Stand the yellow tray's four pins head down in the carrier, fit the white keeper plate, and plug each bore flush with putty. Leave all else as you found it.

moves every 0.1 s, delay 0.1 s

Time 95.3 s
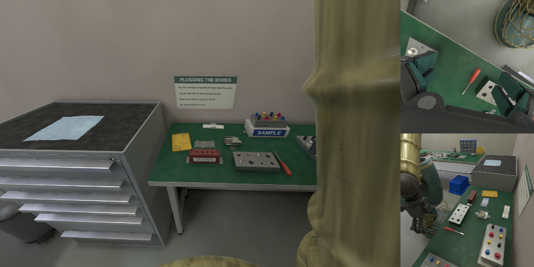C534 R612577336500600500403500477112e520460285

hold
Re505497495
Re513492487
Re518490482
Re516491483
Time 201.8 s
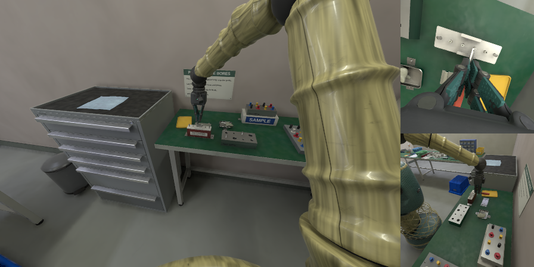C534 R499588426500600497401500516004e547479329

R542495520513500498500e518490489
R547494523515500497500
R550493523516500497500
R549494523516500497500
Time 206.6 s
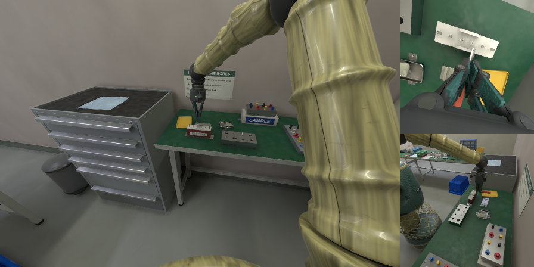C534 R497587428500600496401500516004e546481332

R499481500500489500500
R499469500499482500500
R499460500499475500500
R504453499498468500500
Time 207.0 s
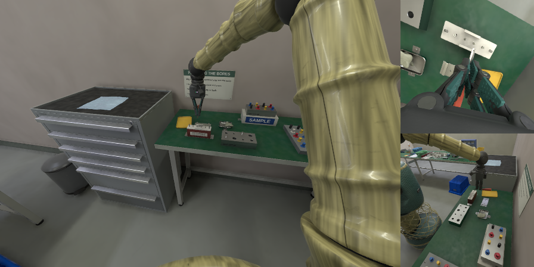C534 R497577428501600495400500495004e551480330

R511452495498463500500
R520457493498460500500
R529463492498459500500e540498493
R536470490498458499500e545499492
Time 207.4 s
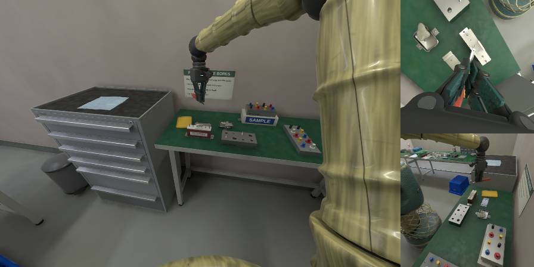C534 R502559426504600495414500448004e560478328

R543477487499458499500
R548485485499459499500
R552492484499460499500
R555499484499460498500
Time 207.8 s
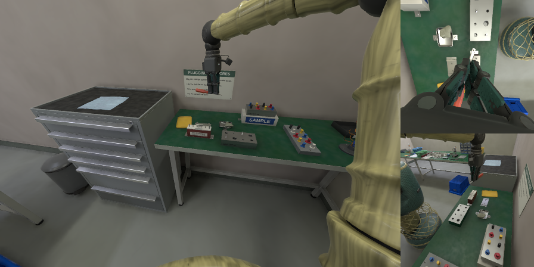C534 R523549420509600498468501405004e587478322

R557505483499460498500e563513483
R558511483500461498500e566520482
R559518484500460499500e568525481
R558527484500460499500e567532481
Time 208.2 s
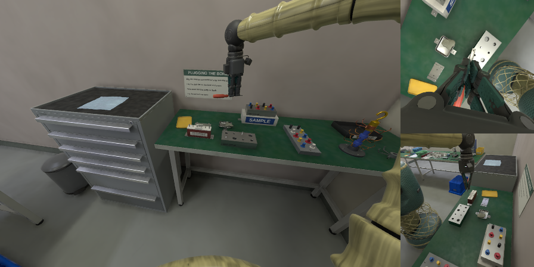C534 R549552413511599504528501404004e617486314

R555534485500461498500e564538482
R550542487501462498500
R544547489501464499500
R536552491500467499500
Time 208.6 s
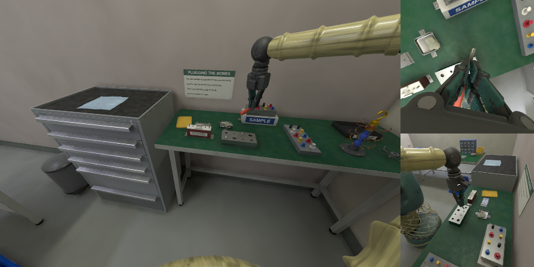C534 R572569408509599511576501435004e643504306

R529556492500470499500e540547492
R522555495501473500500e534546495
R517550496501477500500e527540496
R511540497501483500500
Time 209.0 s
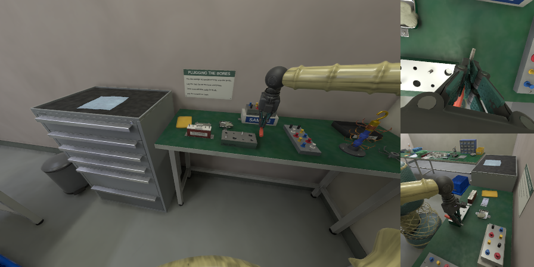C534 R584593405504599515597500474004e658523304

R506531498500490500500
R503522499500496500500
R500516500500499500500
R500510499
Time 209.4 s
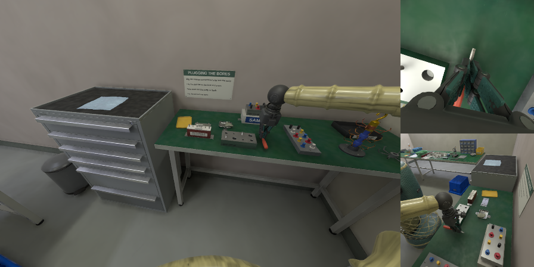C534 R587606405502599516599500487004e661529304

R499506499
R499503500
hold
hold
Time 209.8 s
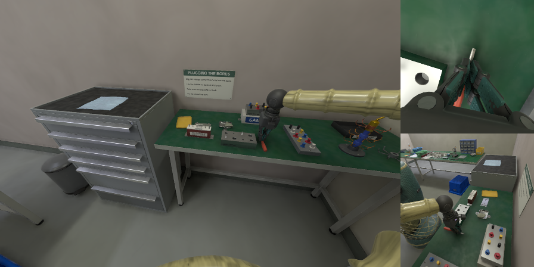C534 R587609405502599516599500487004e661529305

hold
R500499499501500500520
hold
R500499500500500500500
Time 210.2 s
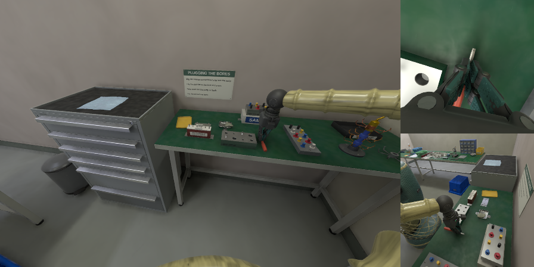C534 R587609405502599516599500487022e661529304

R499500500
R499500500
hold
R500495500
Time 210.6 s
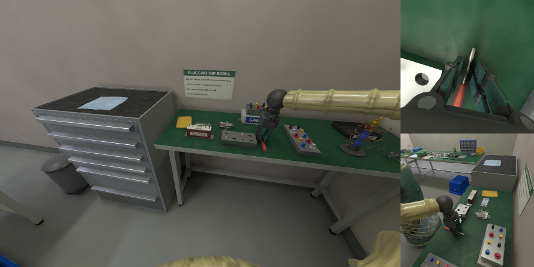C534 R587609405502599516599500487026e661529305

R499488500
R499477499e500496496
R499467499e499493495
R499461496500500500540e500493493
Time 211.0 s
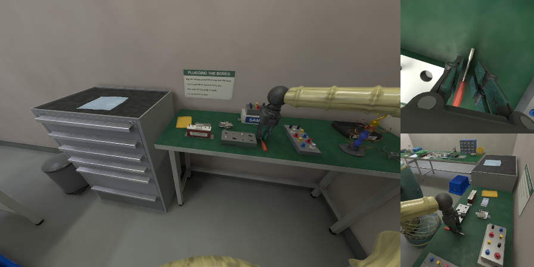C534 R587602405502599516599500487026e661527303

R497459491500500499540e506507494
R497462487500500499540e511521497
R498469487500500500540e511524499
R498477489500500500540e507516500
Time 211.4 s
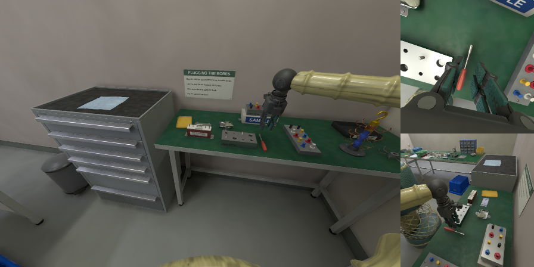C534 R587585400502599517599500487026e665533301

R497484491499500500539e503506499
R498490494
R499496498
hold
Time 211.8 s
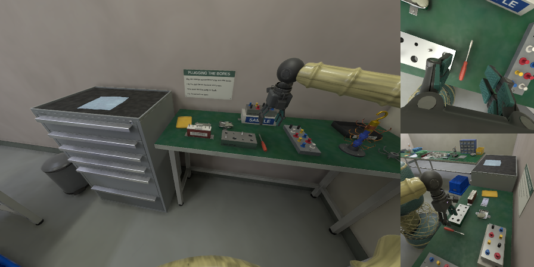C534 R586579397502599516599500487067e666535300

hold
hold
hold
hold
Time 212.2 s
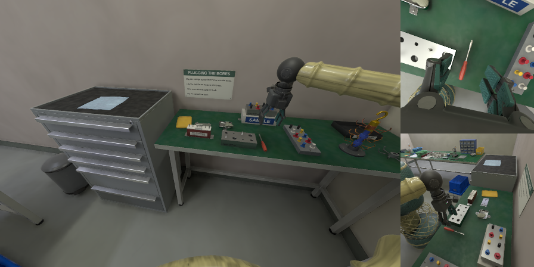C534 R586579397502599516599500487067e666535300

hold
hold
hold
hold
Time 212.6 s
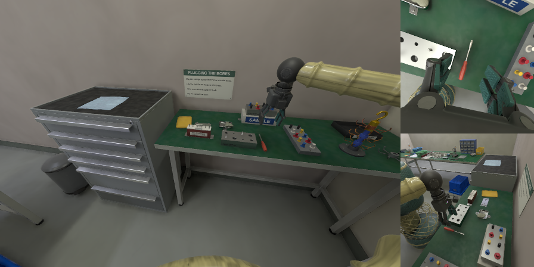C534 R586579397502599516599500487067e666535300

hold
hold
hold
hold
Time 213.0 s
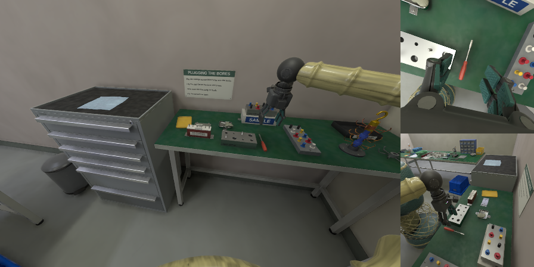C534 R586579397502599516599500487067e666535300

done
